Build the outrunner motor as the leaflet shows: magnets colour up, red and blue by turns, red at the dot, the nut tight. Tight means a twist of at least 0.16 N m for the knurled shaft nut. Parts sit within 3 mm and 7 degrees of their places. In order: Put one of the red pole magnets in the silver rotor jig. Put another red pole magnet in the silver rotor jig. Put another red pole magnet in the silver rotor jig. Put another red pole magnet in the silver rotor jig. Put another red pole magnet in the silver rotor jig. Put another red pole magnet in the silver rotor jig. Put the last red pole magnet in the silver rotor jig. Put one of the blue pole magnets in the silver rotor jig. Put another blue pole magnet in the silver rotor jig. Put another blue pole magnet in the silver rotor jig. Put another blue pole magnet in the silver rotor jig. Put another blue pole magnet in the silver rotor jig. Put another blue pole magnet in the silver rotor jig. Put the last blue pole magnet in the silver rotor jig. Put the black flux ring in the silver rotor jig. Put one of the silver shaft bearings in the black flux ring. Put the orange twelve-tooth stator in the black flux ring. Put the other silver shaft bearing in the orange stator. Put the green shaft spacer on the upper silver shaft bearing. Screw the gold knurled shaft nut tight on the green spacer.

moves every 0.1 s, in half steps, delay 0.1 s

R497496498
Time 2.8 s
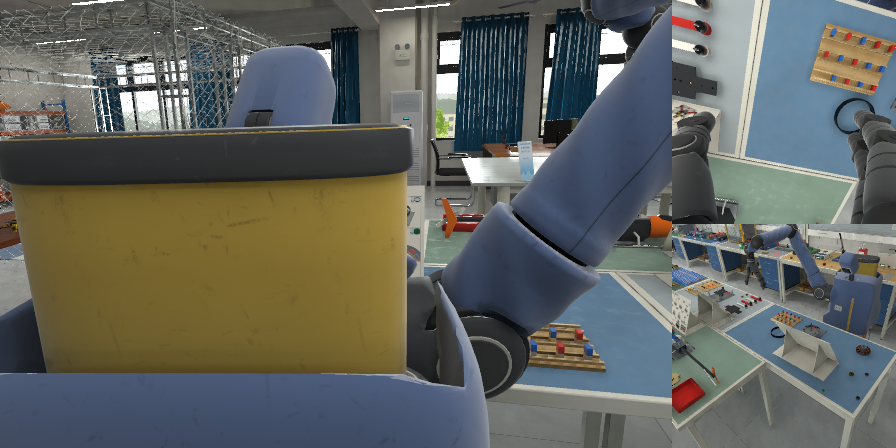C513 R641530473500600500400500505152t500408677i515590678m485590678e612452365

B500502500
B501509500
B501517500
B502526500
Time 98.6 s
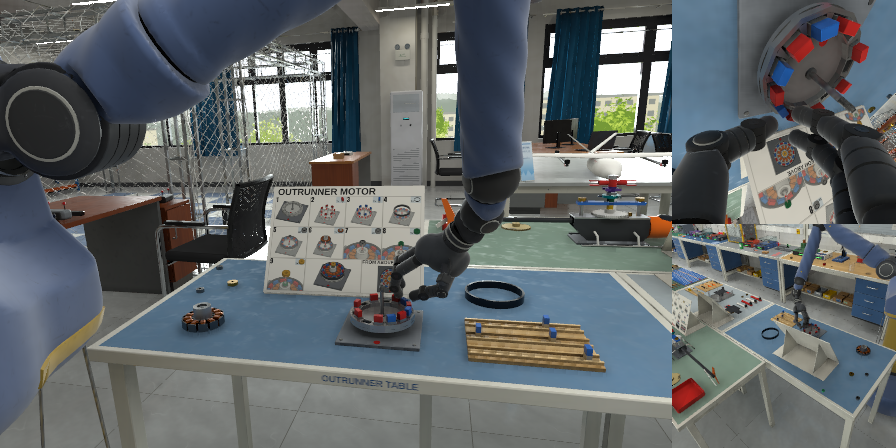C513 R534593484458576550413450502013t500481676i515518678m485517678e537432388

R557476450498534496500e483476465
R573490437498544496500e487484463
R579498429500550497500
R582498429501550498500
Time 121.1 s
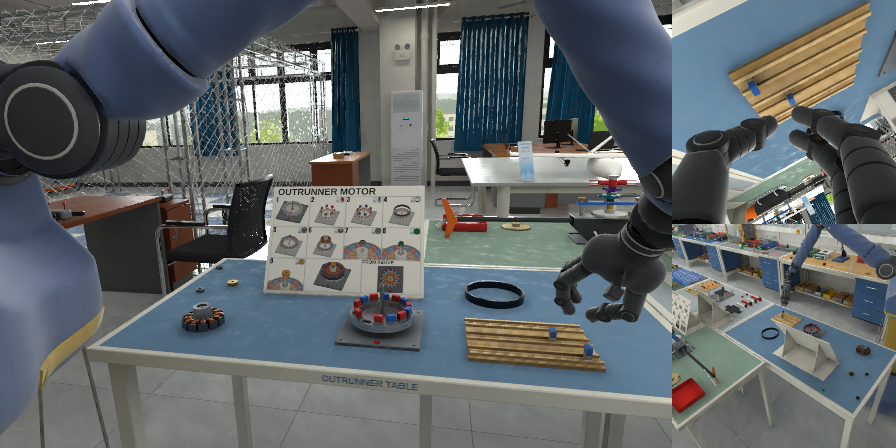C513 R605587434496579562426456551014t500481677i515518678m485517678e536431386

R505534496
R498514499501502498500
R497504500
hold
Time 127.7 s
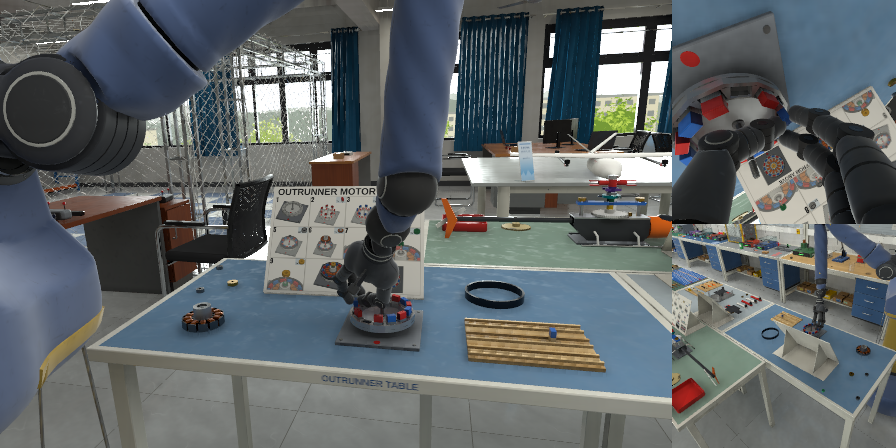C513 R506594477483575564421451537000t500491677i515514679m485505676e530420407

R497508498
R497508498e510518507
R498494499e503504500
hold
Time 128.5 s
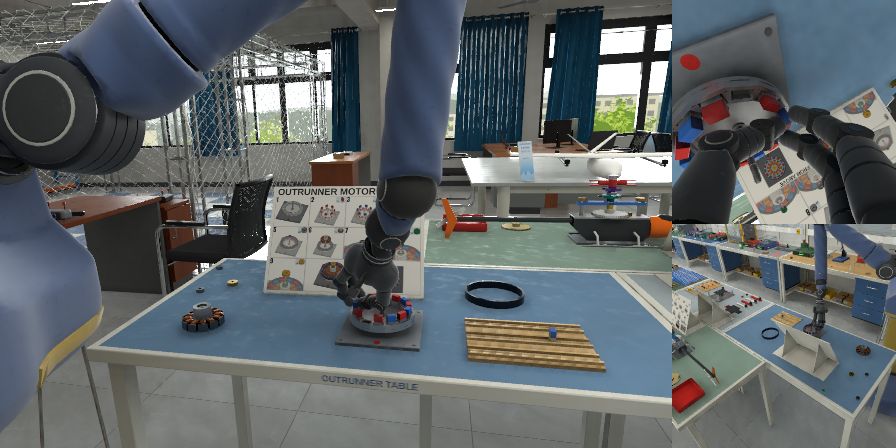C513 R506595477483575564421451537000t500491677i515514679m485505676e531422407

R498496499
R497490500
R496486499
R497488498
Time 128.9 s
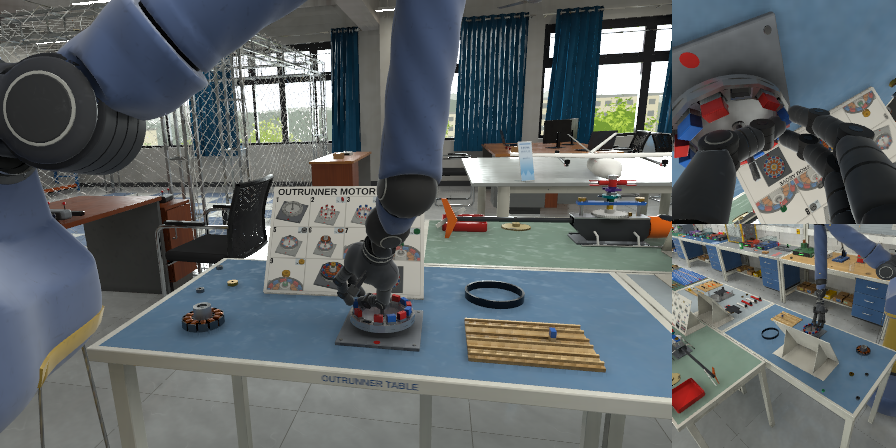C513 R506594477483575564421451537000t500491677i515514679m485505676e531421407

hold
hold
hold
R497500498507500498500
R497502498515502493500
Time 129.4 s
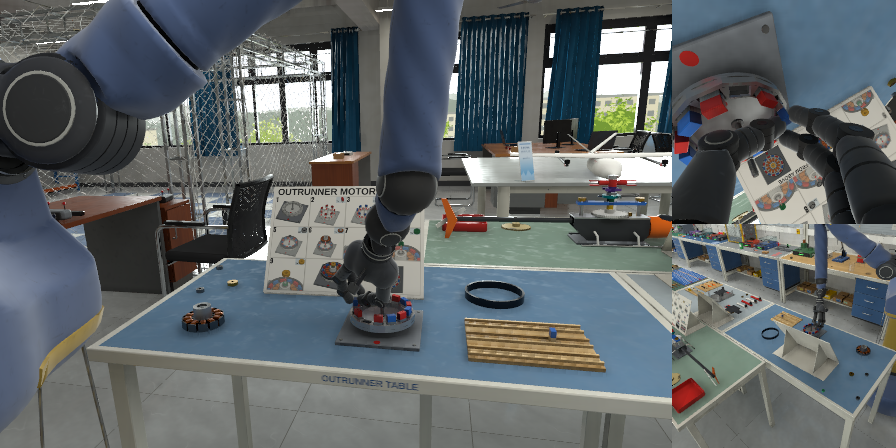C513 R506593477483575564421451537000t500491677i515514679m485505676e530420407

R498502496514502495500
R498504496508500499500
R497506498
R497506500
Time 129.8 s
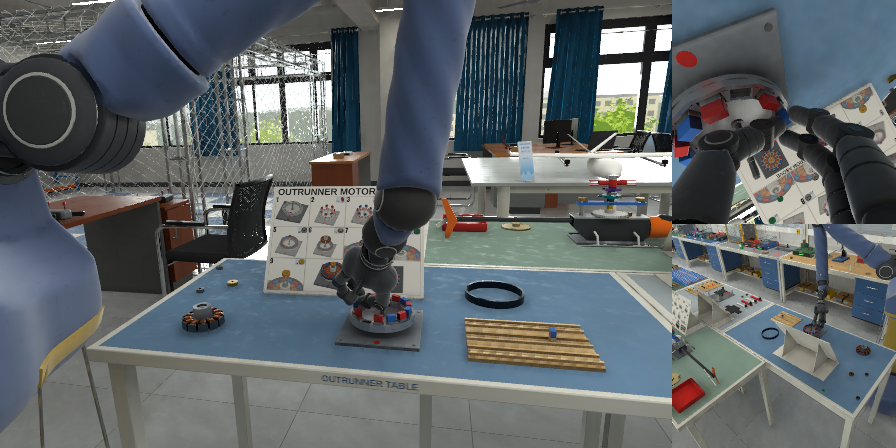C513 R506594477485570570420450534000t500491677i515514679m485505676e534426403

R498506499
R498496499
R498494499
hold
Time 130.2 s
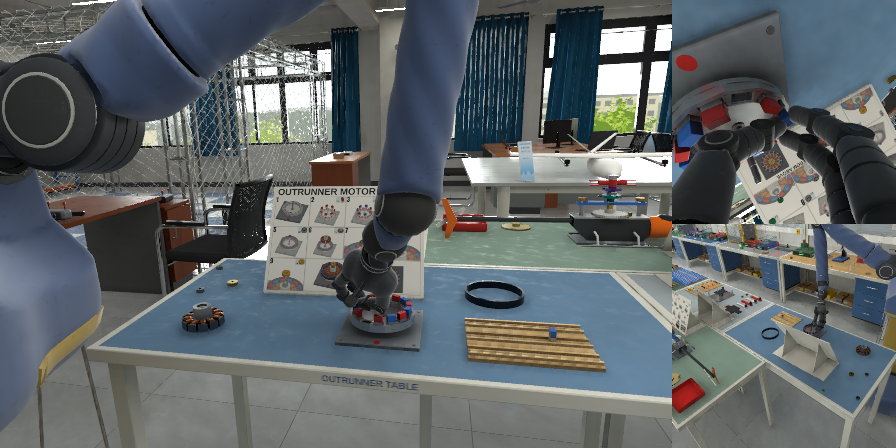C513 R506595477485570570420450533000t500491676i515514679m485505676e535427402

hold
hold
hold
R498490499
R498486499
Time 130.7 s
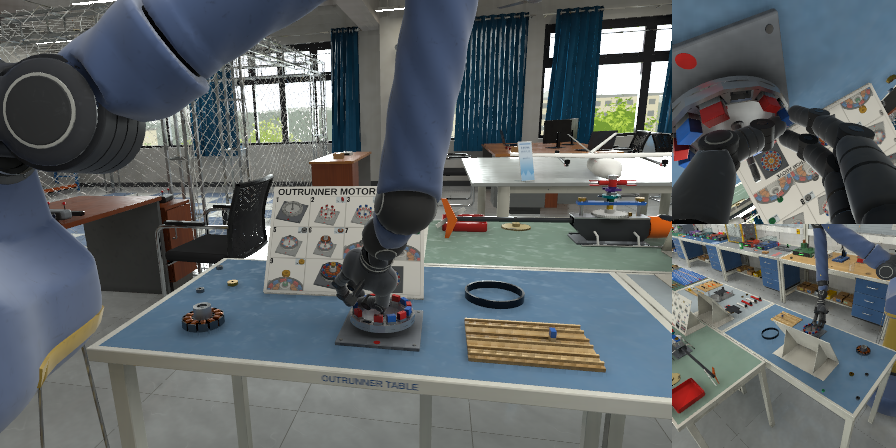C513 R506595477485570570420450534000t500491676i515514679m485505676e535427402

R497488498
hold
R498496499
hold
hold
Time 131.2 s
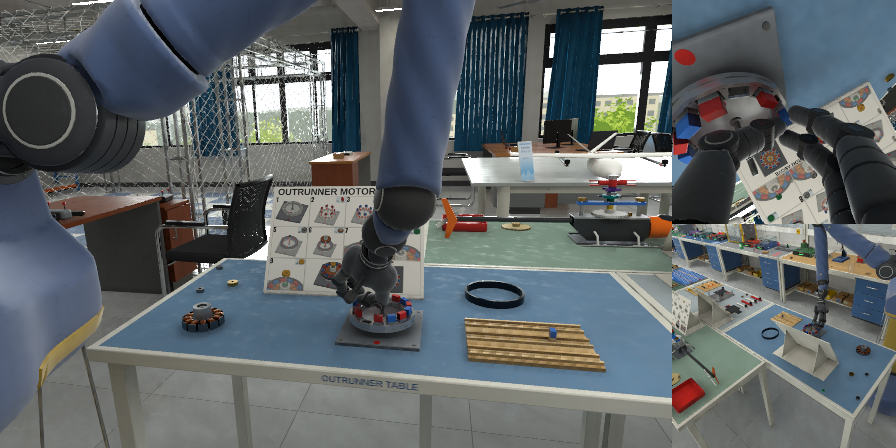C513 R506593477485570570420450534000t500491676i515514679m485505676e534425402

hold
R498486499
R498478499
R497476498
R493482500
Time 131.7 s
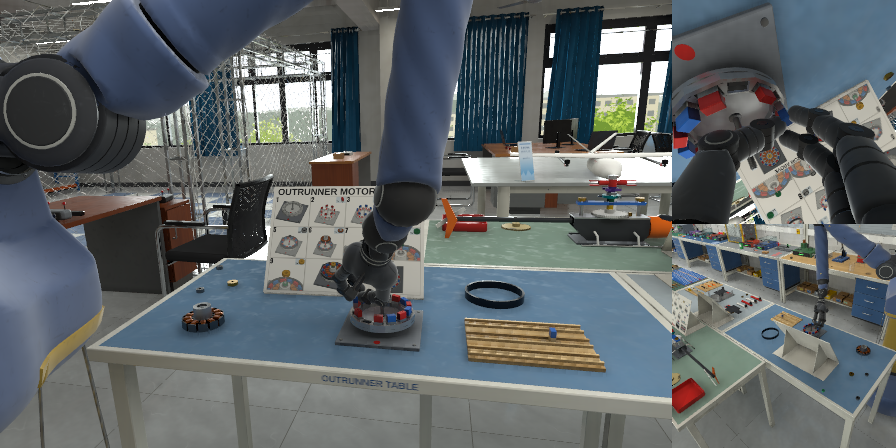C513 R506591477486570570420450534000t500491676i515514679m485505676e532423402

R480490503497494498500
R464496508495486496500
R439496522492476494500e488488536
R424498536488466493500e484484555
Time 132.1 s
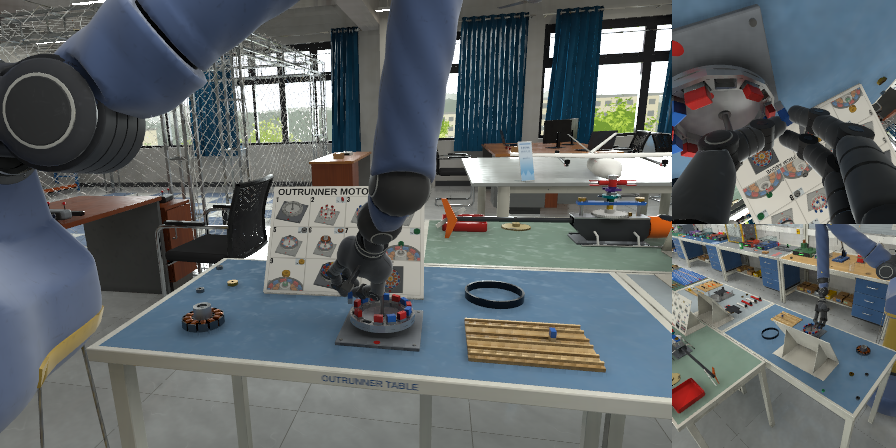C513 R503589478484571568419451532000t500491676i515514679m485505676e530420404

R433510557486460492500e486492569
R458522578488456493500e495512578
R486538587488458496500e506534579
R508546583491464498500e515548571
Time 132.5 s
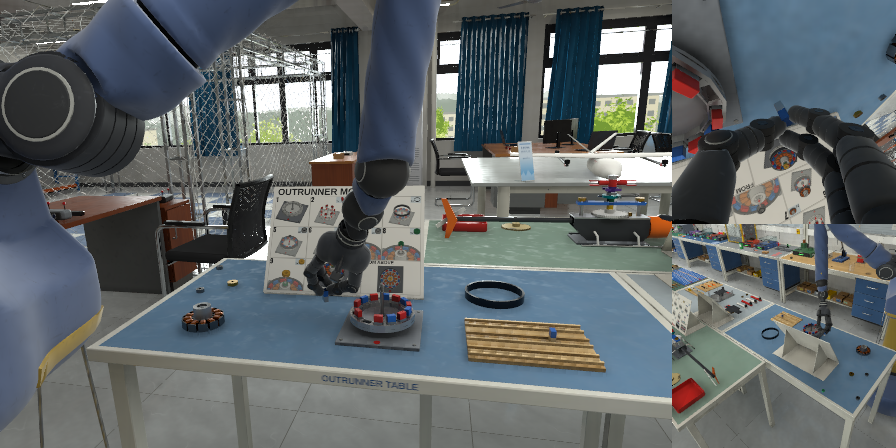C513 R489592490470578555410458510000t500491676i515514679m485505676e527418418

R512536558494476498500
R507518530498488499500
R500502510
hold
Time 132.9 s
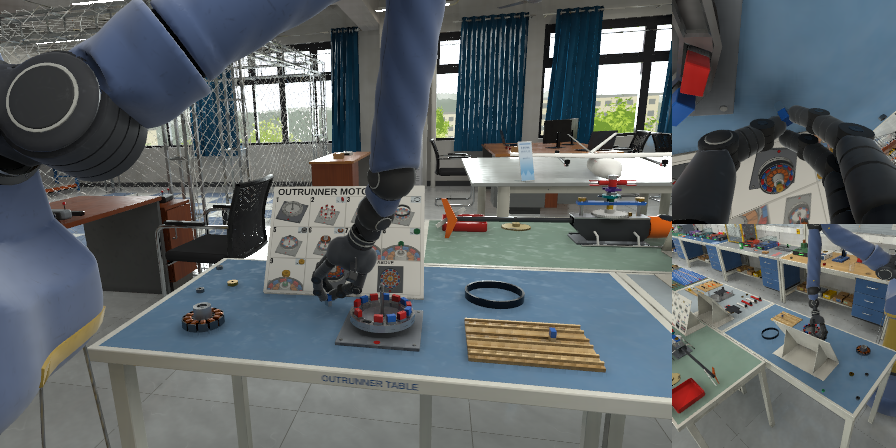C513 R491601503462581544409459495000t500491676i515514679m485505676e529425429

hold
hold
R500498500
hold
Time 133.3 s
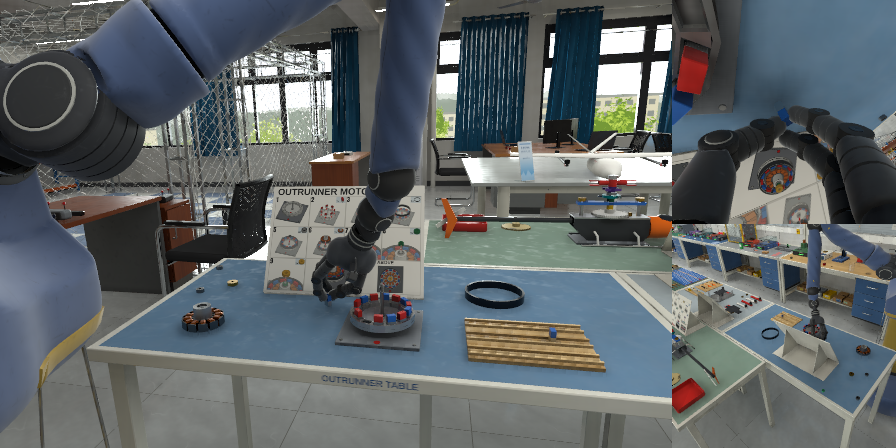C513 R490601503462581545409460495000t500491676i515514679m485505676e530426429

hold
R498496499
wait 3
R498498499
R498500499503500500500
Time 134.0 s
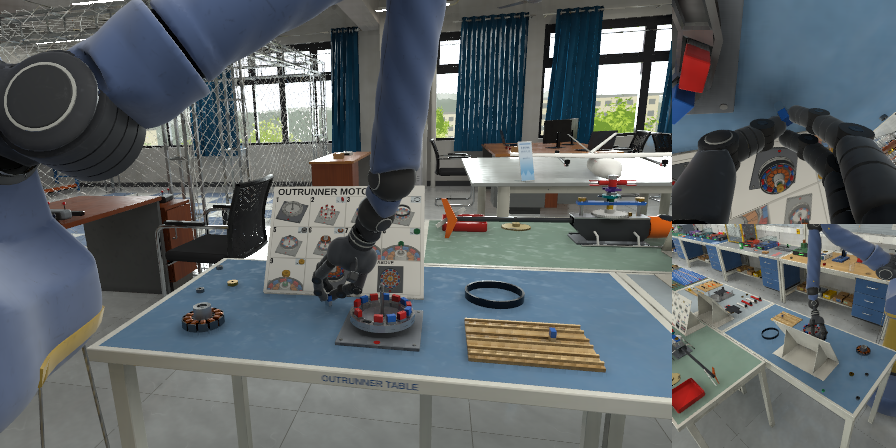C513 R491601503462581545409460495000t500491676i515514679m485505676e530426429

R498502499
R498506499
R498508499
R498508499
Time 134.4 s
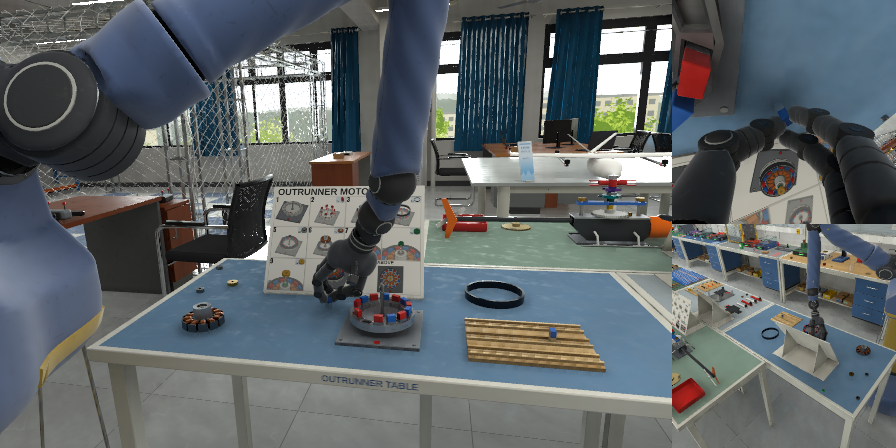C513 R491602503462580546409460494000t500491676i515514679m485505676e531428428

R498508499
R497508498
R498506496
R498496499t500506498
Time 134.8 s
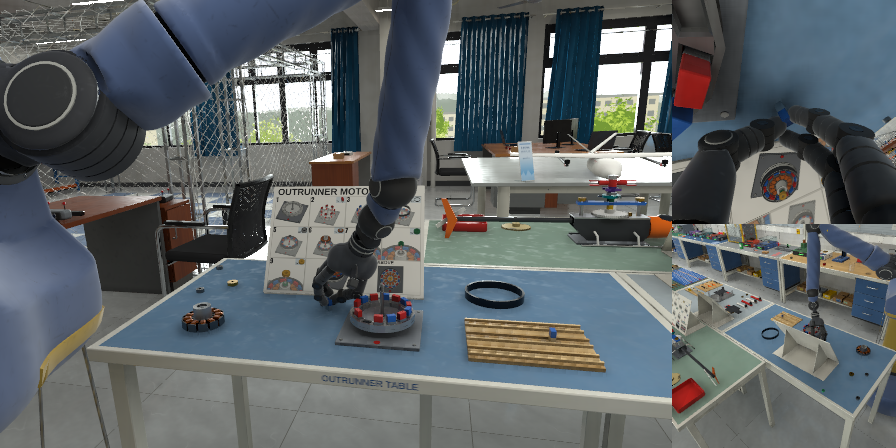C513 R491604503462580546409460494000t500491676i515514678m485505676e532430428

hold
hold
hold
hold
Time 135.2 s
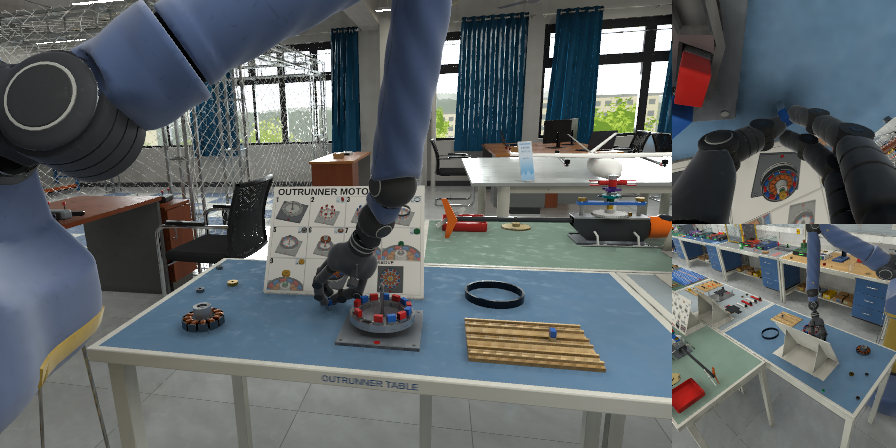C513 R491604504462580546409460494000t500491677i515513678m485505676e532430428

hold
R498496496t500503499i500493497m500499500
Rt500501500i500499500m500500501
Rt500499500i500502500m500502500
Rt500497500i500503500m500503500
Rt500496499i500503499m500504499
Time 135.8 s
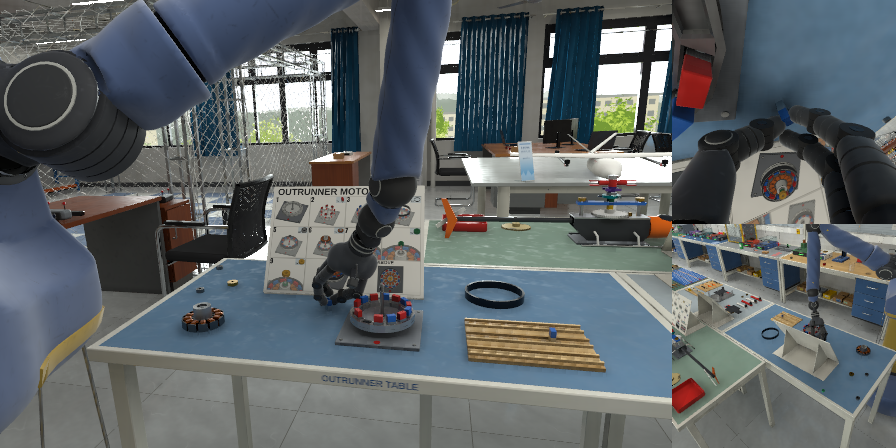C513 R491604503462580546409460494000t500490677i515515679m485506676e532430428

Rt500491499i500506499m500508500
Rt500493500i500504500m500508502
Ri500499500m500507502
R497496498
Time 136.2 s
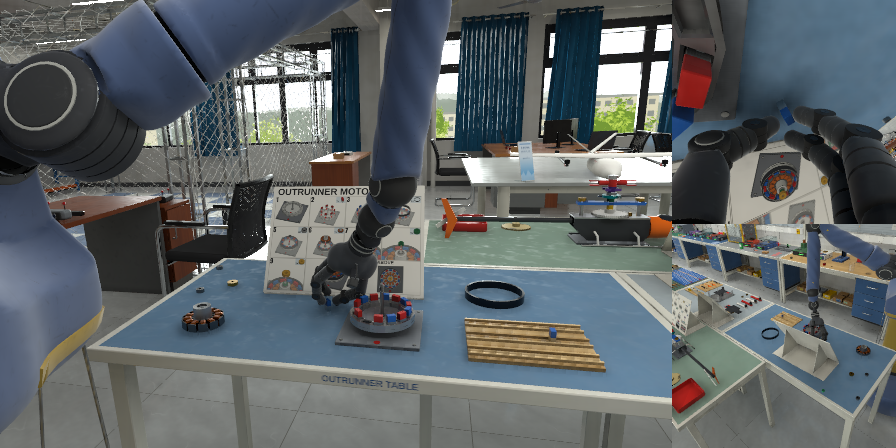C513 R491604503462580546409460494009t500484676i515519678m485511676e532430428

Rm500503501
Ri500499500
hold
hold
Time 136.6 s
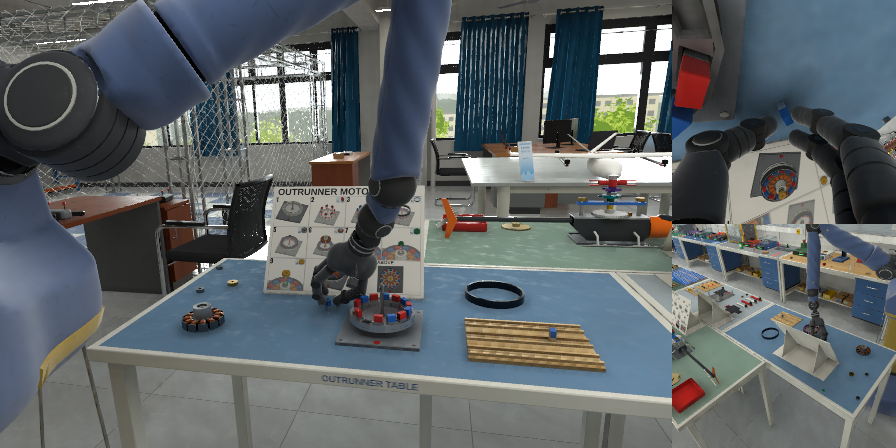C513 R490604503462580546409460494014t500481677i515518678m485517678e532430428

R497484498502500504500
R497472498503500510500
R498466496503502512500
R498470496503502512500
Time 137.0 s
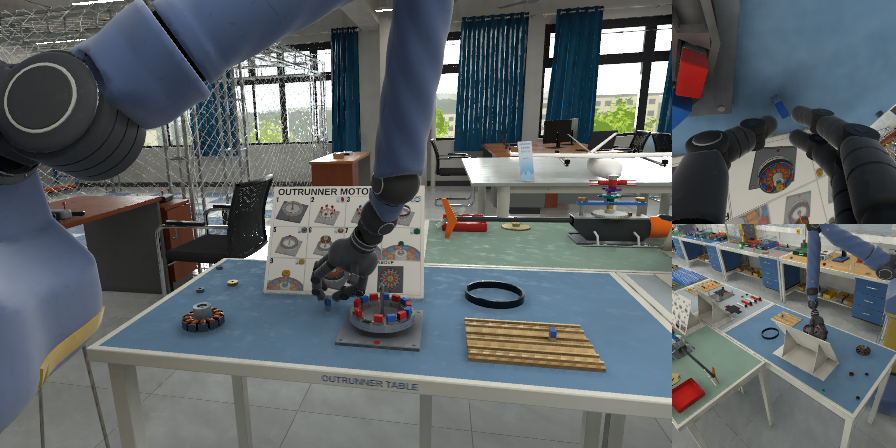C513 R490600503458578547411456494014t500481677i515518678m485517678e532429426

R498480499
hold
hold
hold
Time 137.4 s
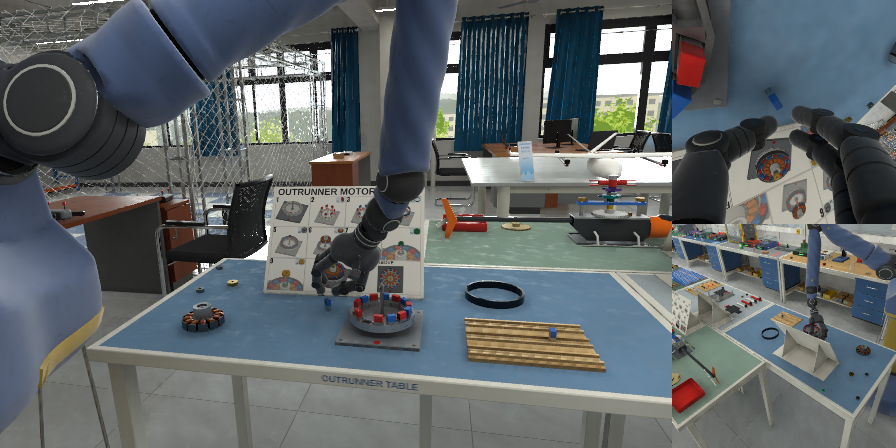C513 R490597503455576548412452494014t500481677i515518678m485517678e532428422

R495504496500504500500e508512503
R495512496500508500500e510522503
R496518499e514528501
R498518499e516530502
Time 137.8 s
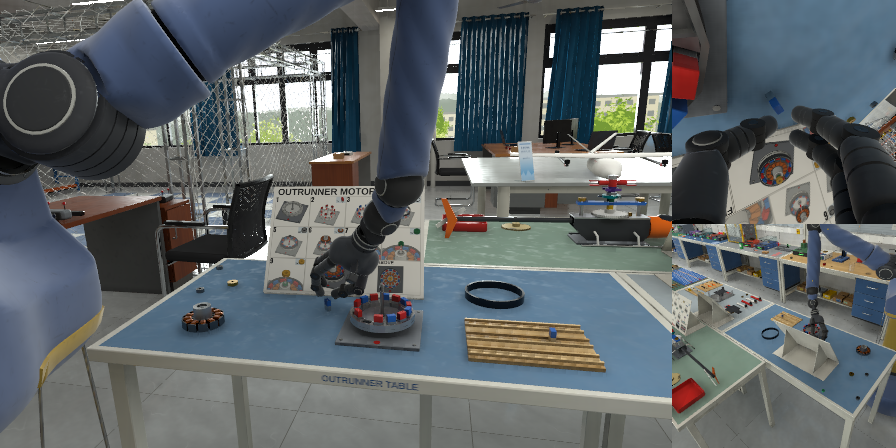C513 R490599503457576549412452497014t500481677i515518678m485517678e533429423

R498516499e515526503
R497514498t500505500i500495500m500496500
R497510498t500506500m500495500
R498504499t500506500i500494500
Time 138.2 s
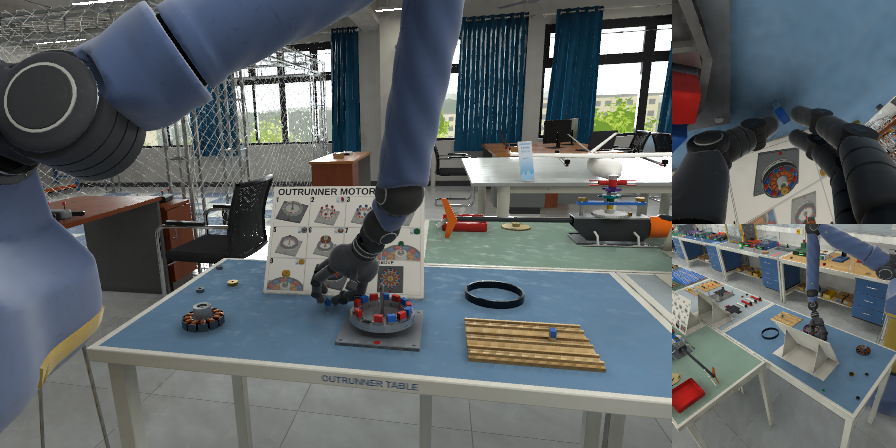C513 R490603503457576549412452497010t500483677i515516678m485516678e535433423

Rt500506500i500494500m500495500
R497498498t500501500i500499500m500495500
Rm500495500
Rt500504498i500495498m500499499
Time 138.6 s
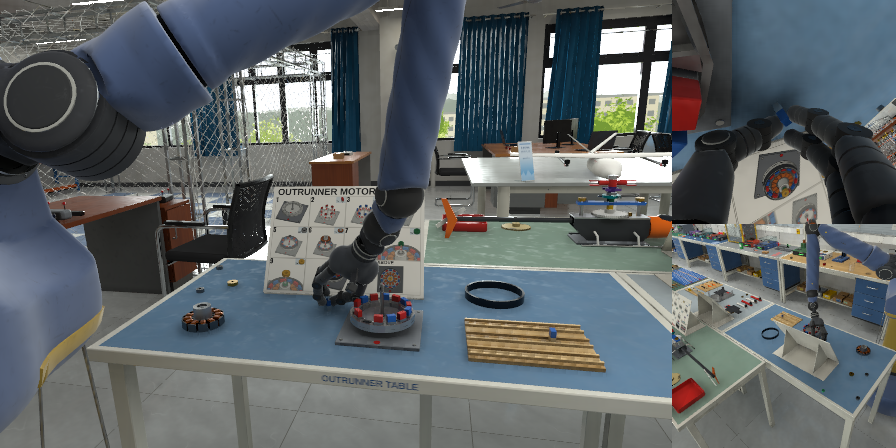C513 R490604503457576549412452497002t500487677i515513679m485511678e536434423

R498498499t500508497i500492497m500498498
Rt500511496i500490497m500496498
R498496499t500511496i500489496m500496498
R498488499t500509496
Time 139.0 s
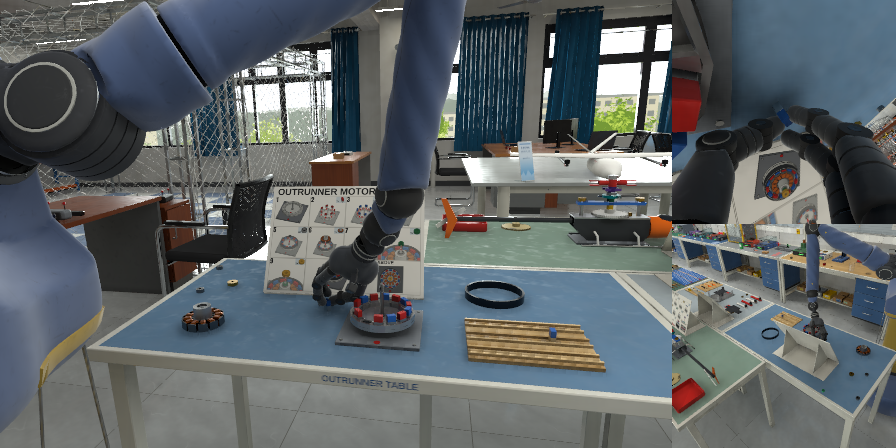C513 R490604503457576549412452497000t500490676i515513679m485506676e536435423

R498474496i500487495m500498499
R496452492500502500500e480462493
R493438482500506500500e471444486
R489446455501514498500e473448473
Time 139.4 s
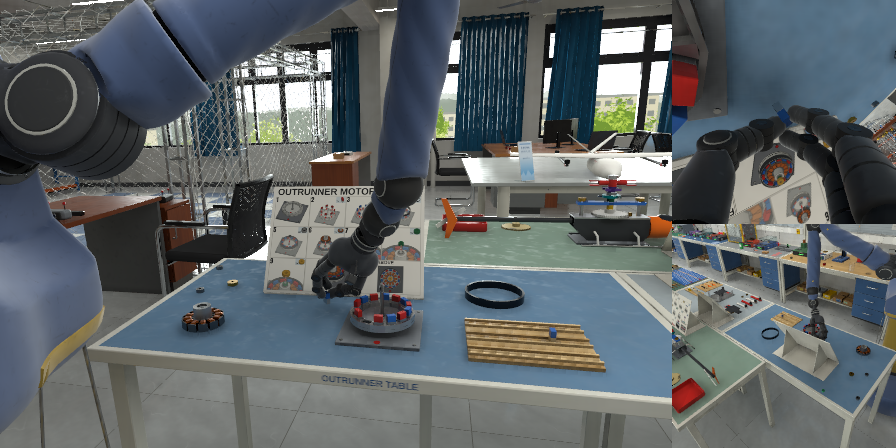C513 R490597502458576550412452499000t500490676i515513679m485505676e533429422

R487466426498524499500e483462463
R499484410498534499500e496478455
R521494411500538500500e503492452
R551500428502538501500e506500458
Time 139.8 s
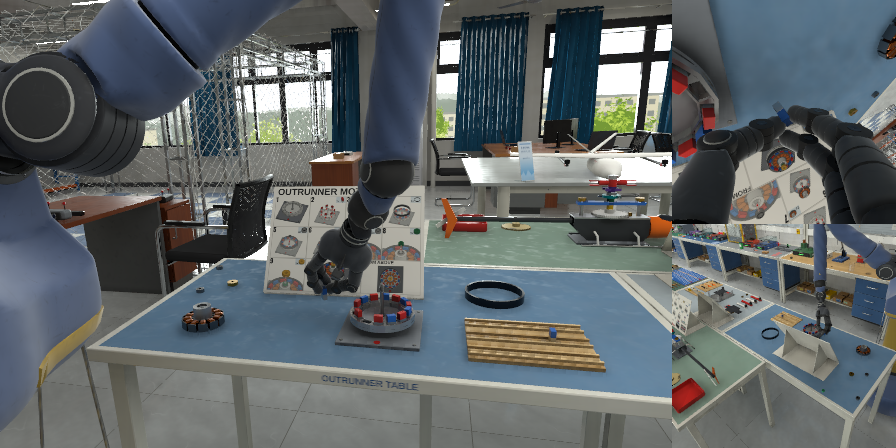C513 R489591487469577556413453517000t500490676i515513679m485505676e528419415

R572500449502536501500e506502465
R567498470500528500500
R547498483500518500500
R523498492501510498500
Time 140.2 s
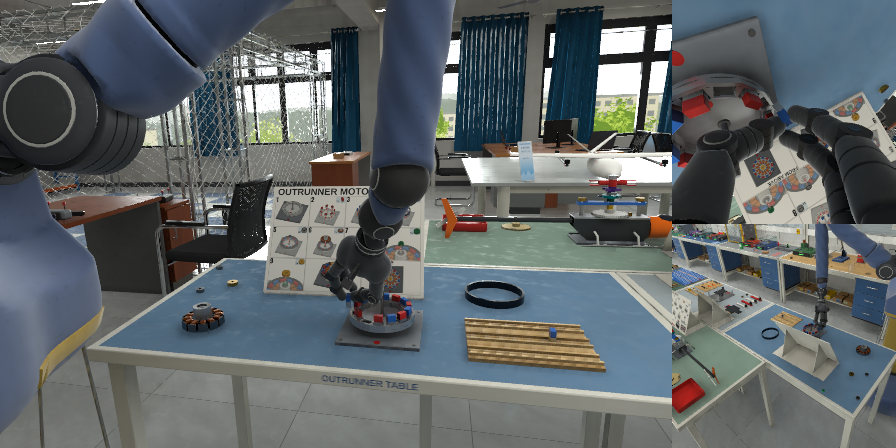C513 R503591477482576563420452536000t500490676i515513679m485505676e528418407

R507500498
R500504500
R498510499
hold
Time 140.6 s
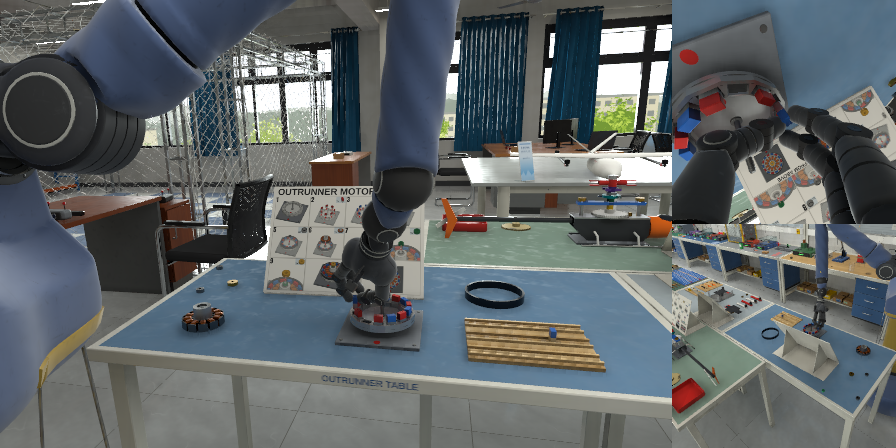C513 R506593477485576563421452538000t500490676i515513679m485505676e529419406

hold
hold
hold
R498500499
R498502499502500501500
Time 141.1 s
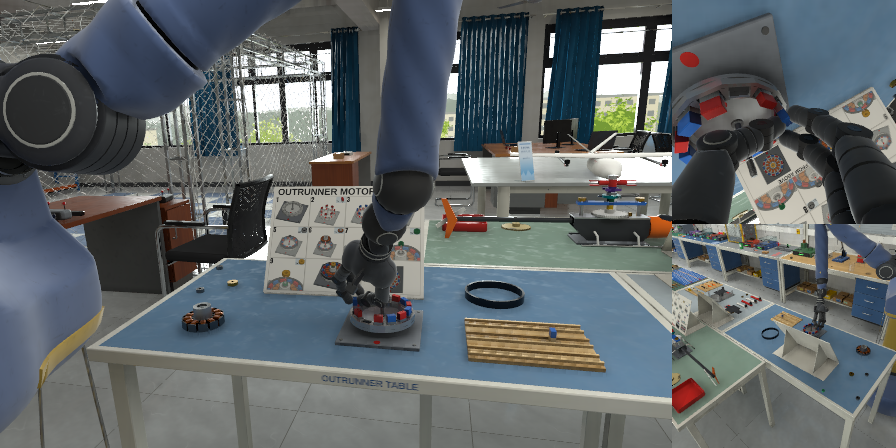C513 R506593477485576563421452538000t500490676i515513679m485505676e530420406

R498504499
R500504497
R500504497
R498504499
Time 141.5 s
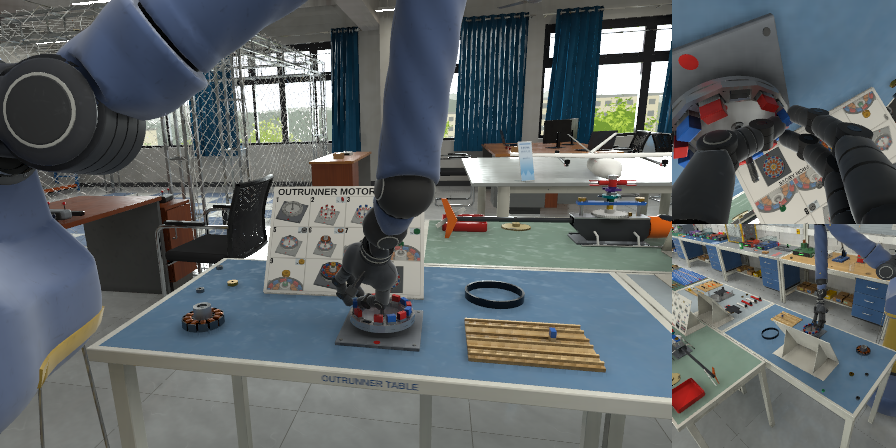C513 R506595477484575564421451537000t500490676i515513679m485505676e531422405

R498506499
R498506499
R498502499500502500500
hold
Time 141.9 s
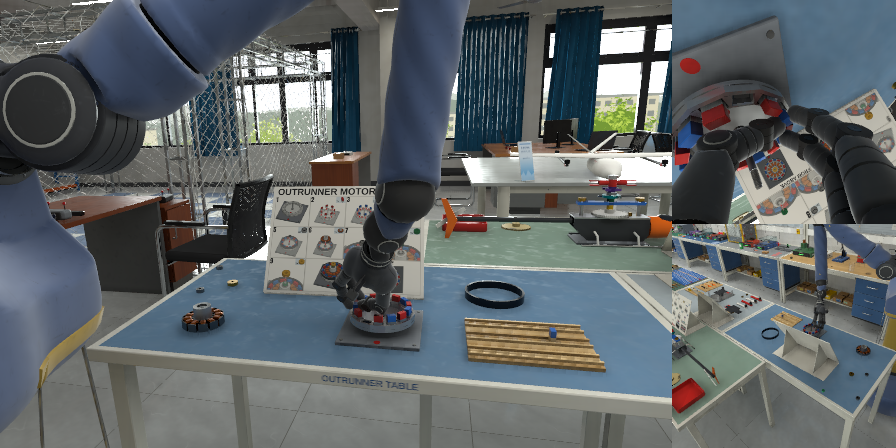C513 R506596477484575564421452537000t500490676i515513679m485505676e532424405

hold
Rt500504499i500493498m500499500
R498494499t500501500i500499500m500499500
Rt500499500i500502500m500502500
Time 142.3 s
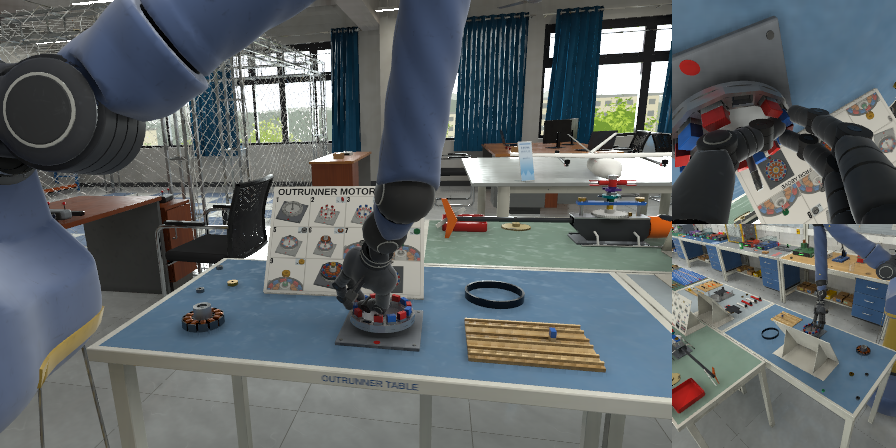C513 R506597477485575564421451538000t500490676i515513679m485505676e533424405

Rt500498500i500503500m500503500
Rt500496499i500504499m500505500
Rt500493499i500505499m500508501
Rt500494500i500502499m500508502
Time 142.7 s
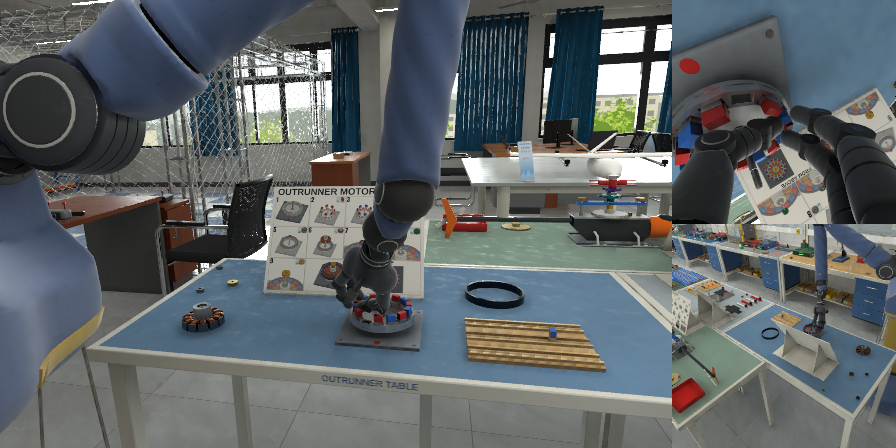C513 R506596477485575564421452538002t500487677i515516679m485508676e532423405

Rm500507502
R498496499
R498486499
R500474493i500499499e485478507
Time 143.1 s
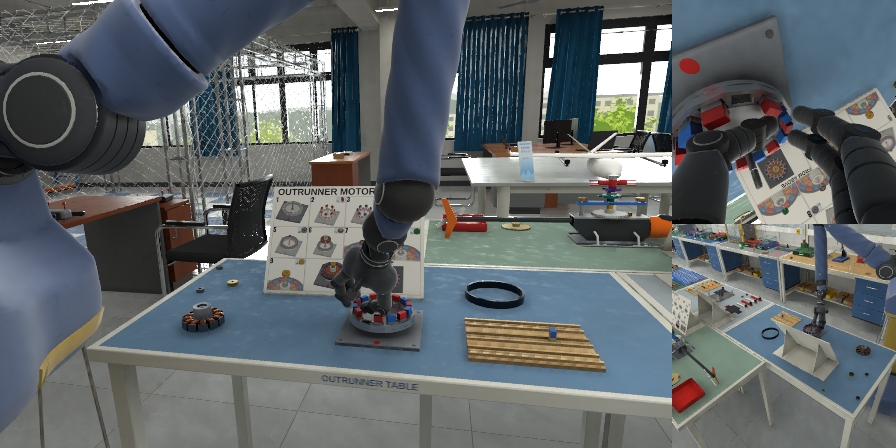C513 R506596477485575564421452538013t500482676i515519679m485515677e532423405

R514464478m500501500
R531462458500502500500i500499500
R551474434500504500500
R568492414500506500500
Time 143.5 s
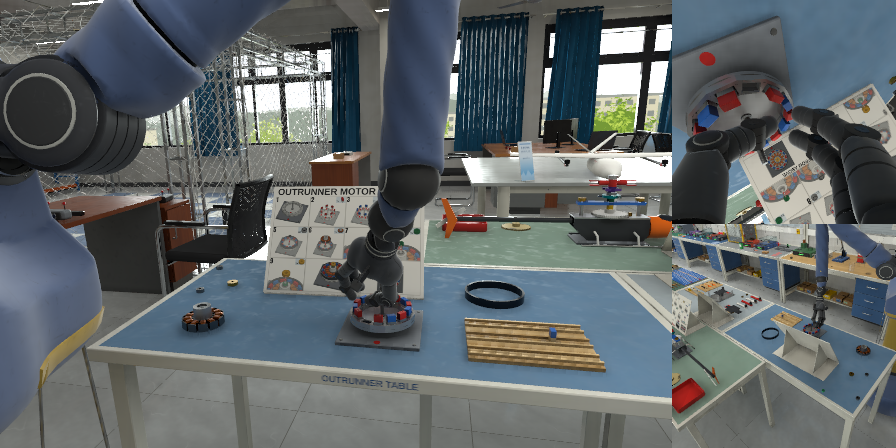C513 R509590473485575564422452539013t500482677i515518678m485517678e527416404

R581498410500506500500e505506476
R584500413500506500500e507508480
R587498422500508500500e510512480
R587498432500508500500
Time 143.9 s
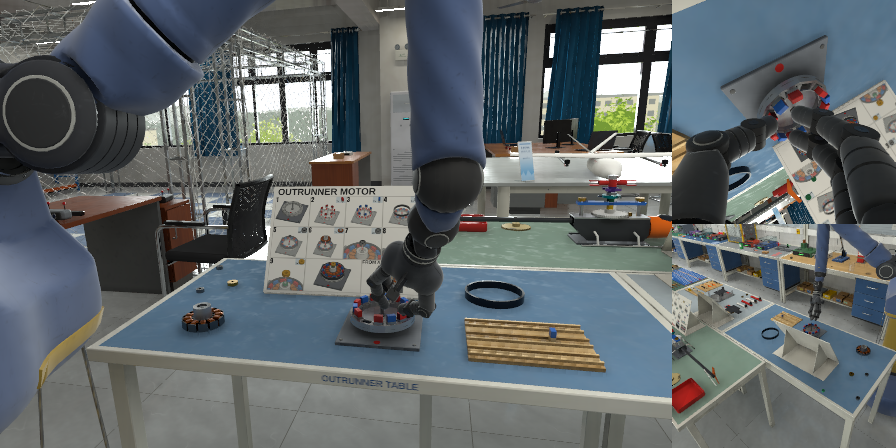C513 R526589454488576564423452542013t500482677i515518678m485517678e526414399

R590498445500506497500
R595500456500506497500
R600498472500508500500e519526484
R603498484500508500500e520530490
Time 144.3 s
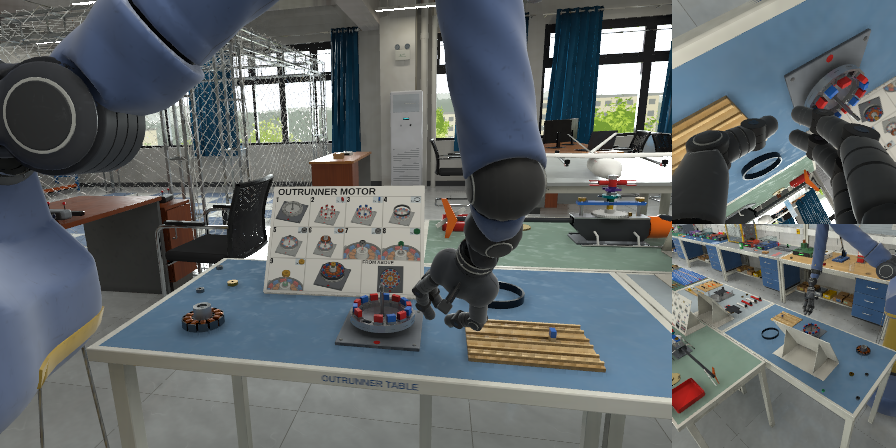C513 R543589443491576565425452545013t500482677i515518678m485517678e528416395

R607498497500508497500e521532488
R608498508500508497500e522536487
R613496519501508498500e525540486
R614496527501508498500e527544490
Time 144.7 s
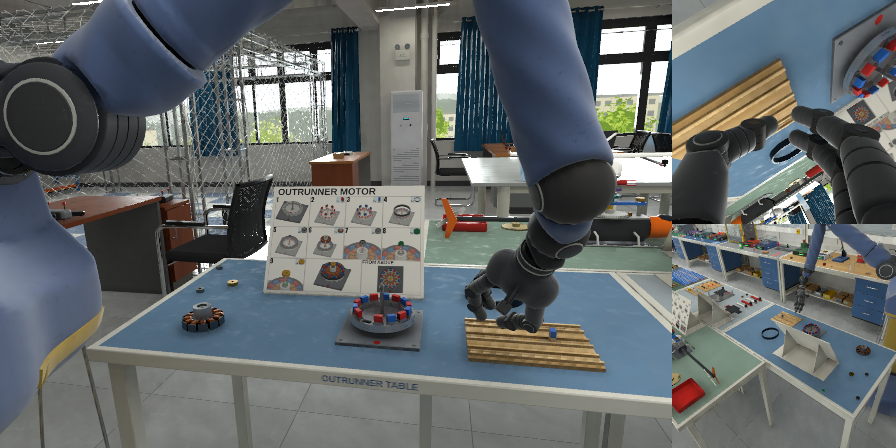C513 R570589441494576565428452550013t500482677i515518678m485517678e531421392

R612498533500508497500e528546493
R603500536500508497500e528550493
R573512526e528554496
R543524516501504498500
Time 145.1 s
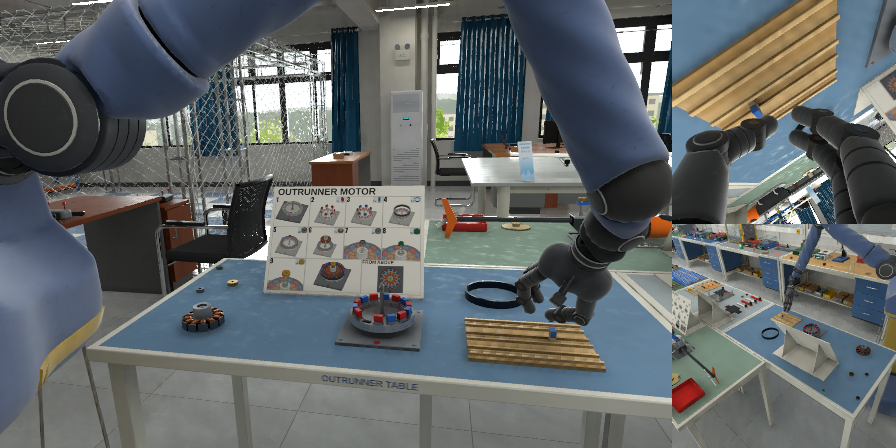C513 R591589447497576565430452553013t500482677i515518678m485517678e536429390

R517528507
R503520502
hold
R497500498
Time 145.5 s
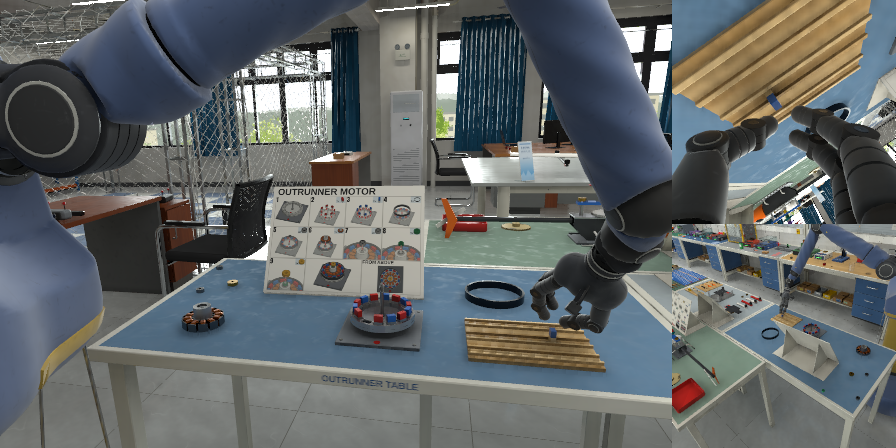C513 R600595450498575566431451554013t500482677i515518678m485517678e539436390

R498496499
hold
hold
hold
R497504498
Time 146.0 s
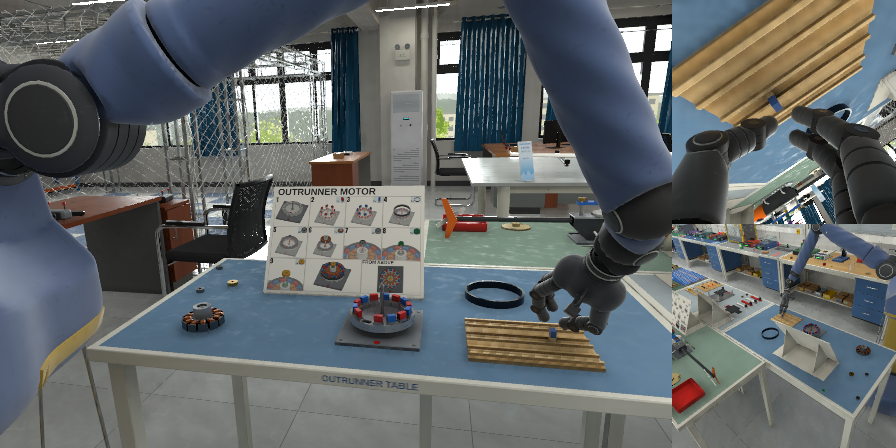C513 R600596450499575566431452554013t500482677i515518678m485517678e539436390

R497512498
R497520498
R498520499t500504500i500495500m500497500
R498516499t500505500m500496500
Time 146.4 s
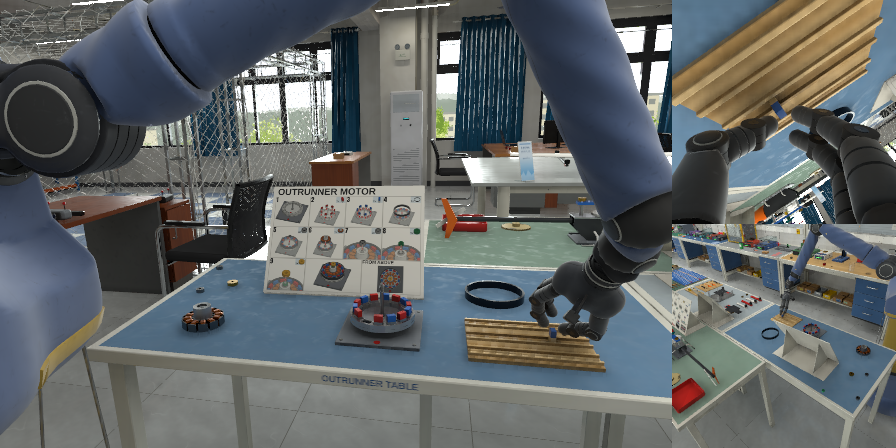C513 R600599450498575566431452554013t500482677i515517678m485517678e540438390

R498510499t500505500i500494500m500496500
Rt500505500i500494500m500496500
Rt500501500i500499499m500496500
Rt500499500i500500499m500496500
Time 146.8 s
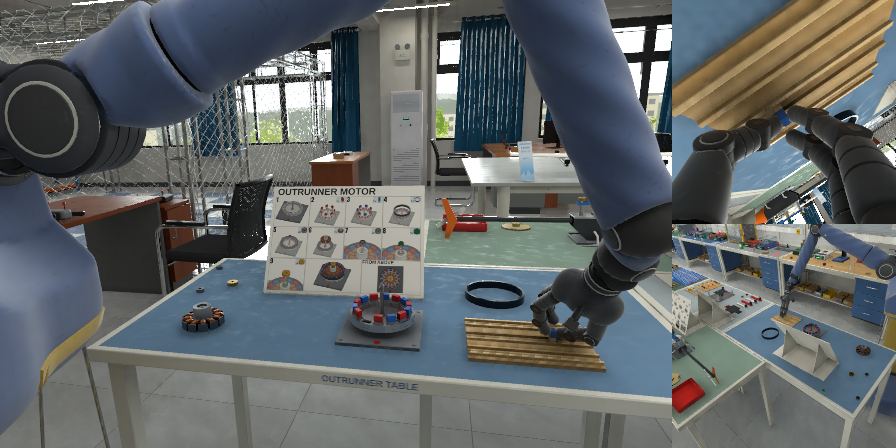C513 R600602450499575566431452554003t500487677i515513679m485512678e542441390

Rm500496500
Rt500503499i500497499m500500499
Rt500507498i500494499m500498499
Rt500510496i500492497m500496498
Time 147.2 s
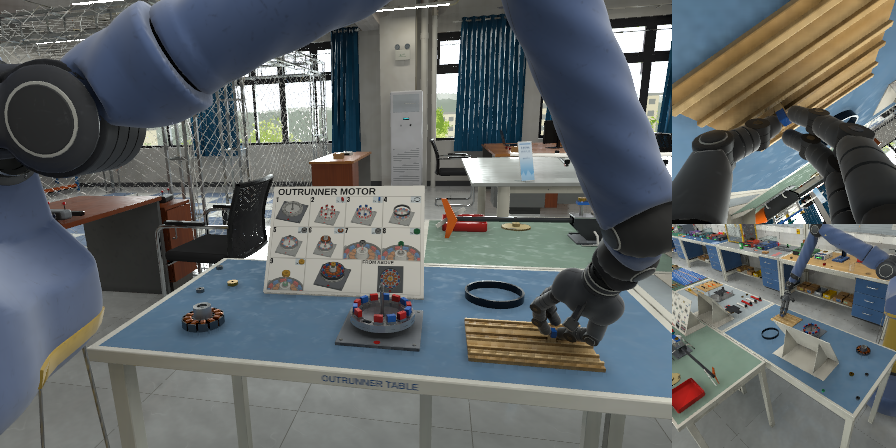C513 R600602450499575566431452554002t500486677i515513678m485509678e542441390

R498486499t500510496i500491497m500495498
R496470499i500490496
R490444500498498499500
R476428502498492499500e479454512
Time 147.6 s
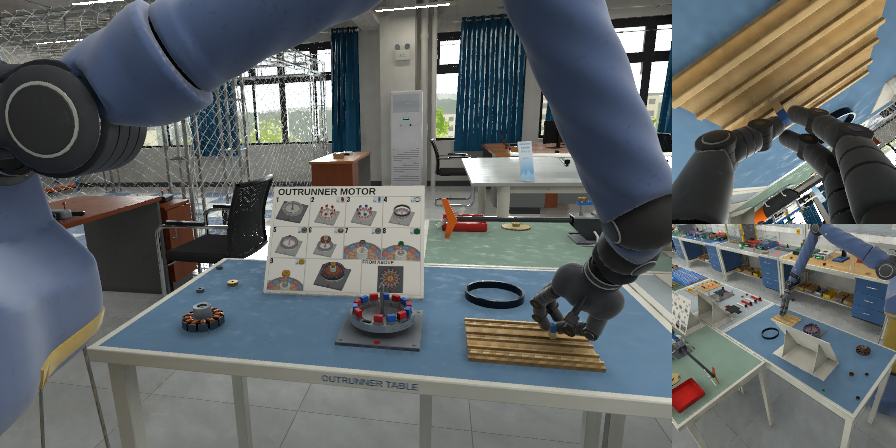C513 R600599450499575566431452554000t500489676i515513678m485505676e541439390

R447436508496482499500e477454525
R418460514493470500500e480462535
R396480520491462498500e484472543
R386492523494458498500e486478552
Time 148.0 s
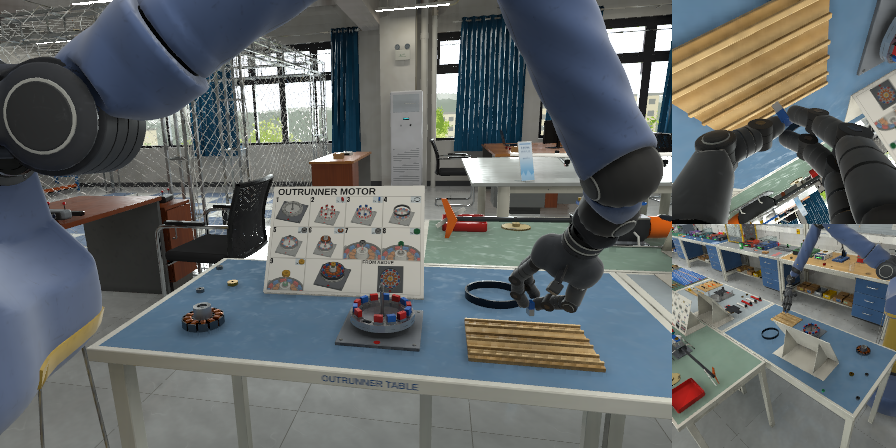C513 R587587453490578562422455544000t500489676i515513678m485505676e534426395

R382496522496456499500
R379498520494454501500
R379496520496454502500e487490558
R379496523498454503500e488494561
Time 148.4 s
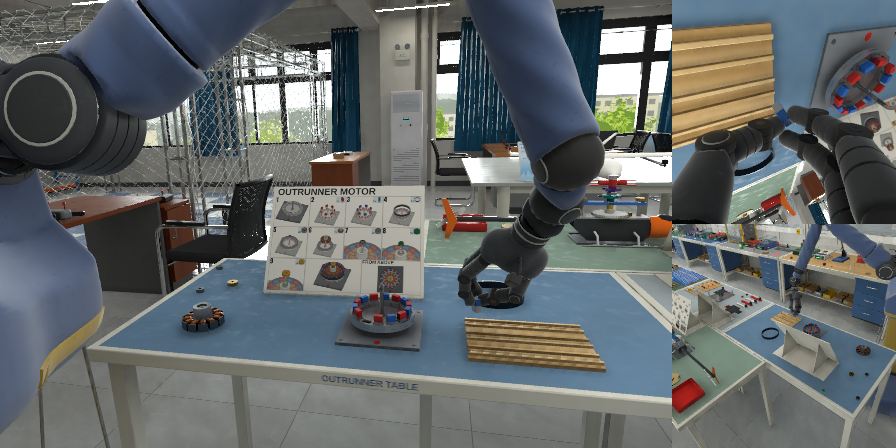C513 R561587457473581552412458519000t500489676i515513678m485505676e529419407

R379498523499454504500e489498559
R379498523501454506500e489500559
R380498521502454507500e491504560
R382496522504456508500e491506560
